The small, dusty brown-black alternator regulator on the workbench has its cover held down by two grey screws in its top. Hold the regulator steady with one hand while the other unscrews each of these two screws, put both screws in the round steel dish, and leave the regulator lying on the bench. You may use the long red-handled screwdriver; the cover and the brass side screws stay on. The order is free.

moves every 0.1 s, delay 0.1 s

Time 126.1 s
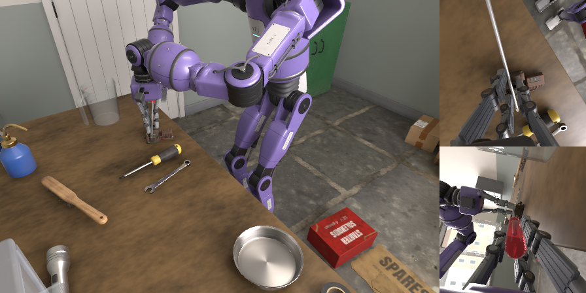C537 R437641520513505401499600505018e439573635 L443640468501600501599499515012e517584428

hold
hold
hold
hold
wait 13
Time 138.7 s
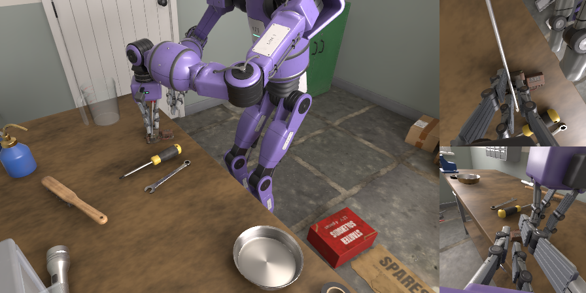C537 R461632484491533406401506511012e471619629 L443640468501600500599499515012e517584428

R496511462501499503500e473504462
R497509472e480500472
R498506484e487498483
R499503494e494498494
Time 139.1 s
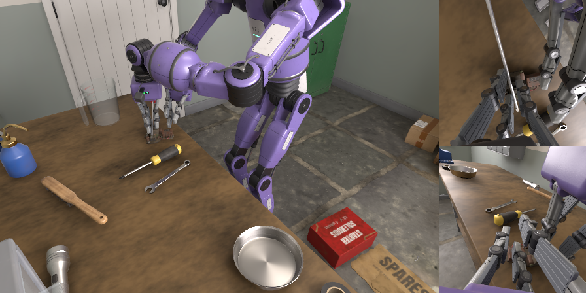C537 R460635470490534406401500511012e460621612 L443640468501600500599499515012e517584428

Re498499499
hold
hold
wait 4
R500501500
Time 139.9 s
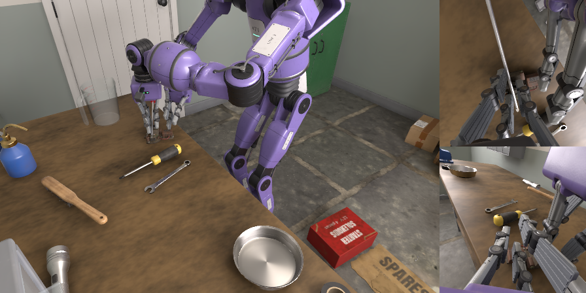C537 R460636469490534406401500510012e458621610 L443640468501600500599499515012e517584428

R500503500e498499500
R500505500e496497500
R499504500e496497500
R500504500e498498500
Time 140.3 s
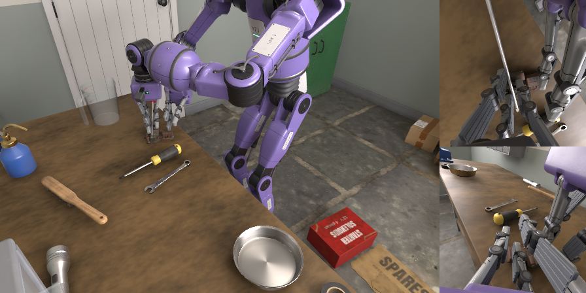C537 R460637469490534406401500510012e457620610 L443640468501600500599499515012e517584428

R500505500
R500505500
R500507500
R500500500 L500500500500500500500
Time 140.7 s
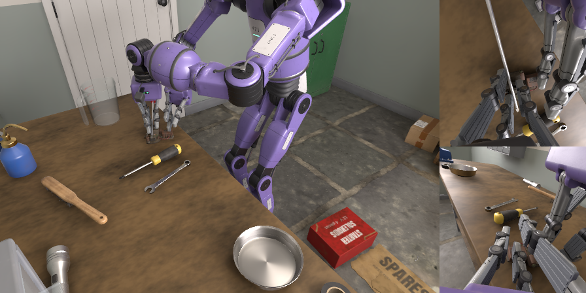C537 R460638469490533406401500510012e457620610 L443640468501600500599499515012e517584428

hold
hold
R500500500500500500500
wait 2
R499501500
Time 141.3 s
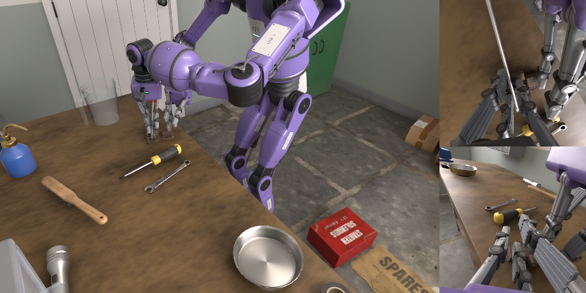C537 R460638469490534406401500510012e457620610 L443640468501600500599499515012e516584428

R500502500
hold
hold
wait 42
L500496500
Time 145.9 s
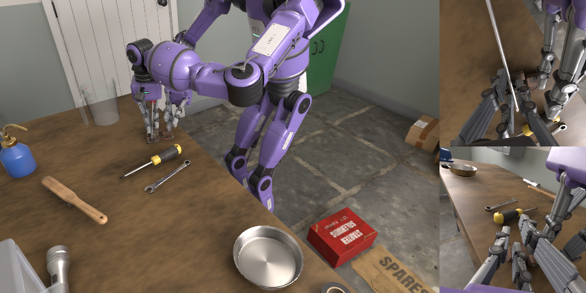C537 R460638469490533406401500510012e457620610 L443640468501600500599499515012e517584428

L500492500
L499491499
L500491499
L500491500
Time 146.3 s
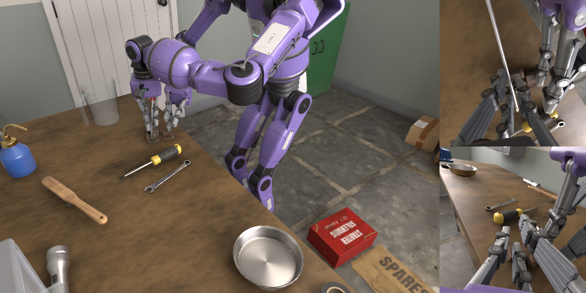C537 R460638469490533406401500510012e457620610 L443637468501600500599499515012e516583428

L500491500
hold
hold
L500500500
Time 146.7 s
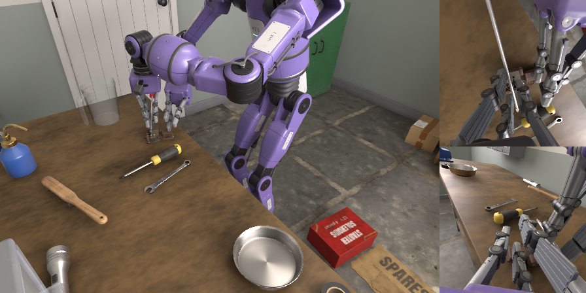C537 R460638469490533406401500510012e457620610 L443634468501600500599499515012e516581428

hold
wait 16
R500501501501500500505
R500494505
R501487512500500500519 L500498500
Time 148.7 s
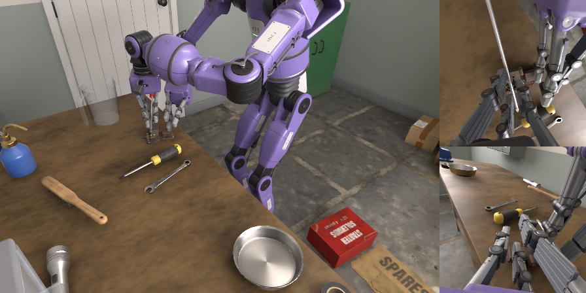C537 R460638469490534406401500510012e457620610 L443634468501600500599499515012e516581428

R503487528 L500489500
R506492543500500500528 L502481497
R506493550 L511480485
R506494548500500500508e517475548 L520484470
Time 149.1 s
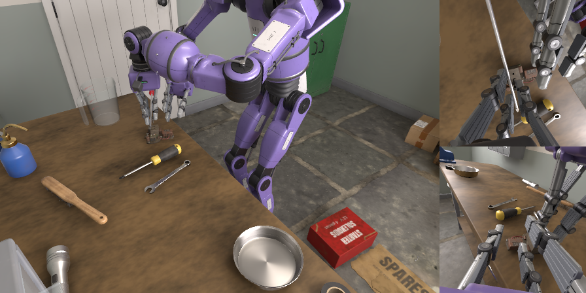C537 R461633481490534407401499511042e457613622 L443630468501600500599500515012e516579427

R505496536 L526490461
R503498524 L528494458
R501499512 L528495458
L528494459
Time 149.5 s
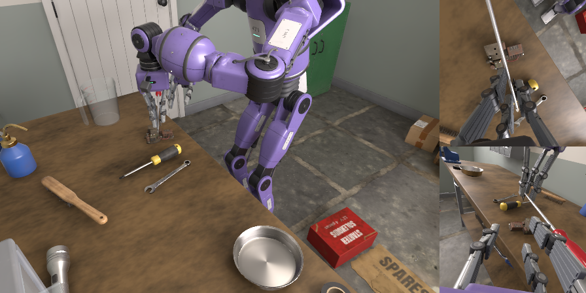C537 R463631498490534407401499510050e463604639 L454624452500600500599500515012e530575418

L528494459
L529495457
R499500500 L529495457
L529495458500503499500
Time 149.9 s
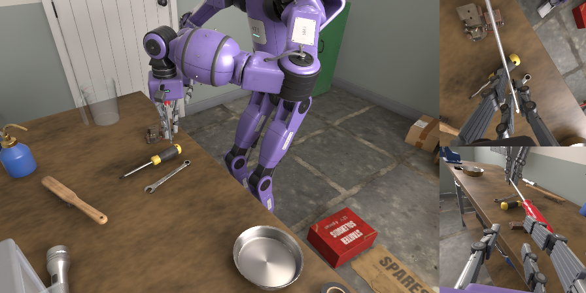C537 R463631498490534406401499510047e464603640 L466622433500600500598500518013e547570411

L529497459499502499500
L528498458498498499500
L528499457497496498500
L528499458497496498500
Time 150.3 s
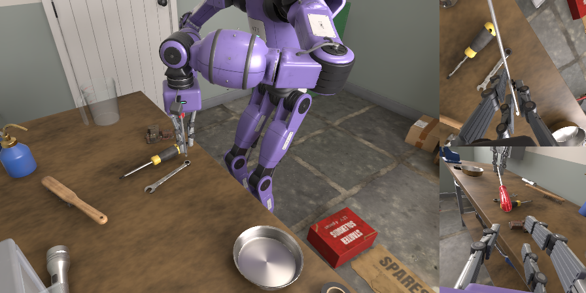C537 R463631499490534407401499510049e464603640 L478620417501600499599499517012e563564408

L528500458496496499500
L528500458496496499500
L529500458496496499500
L529500458496496499500
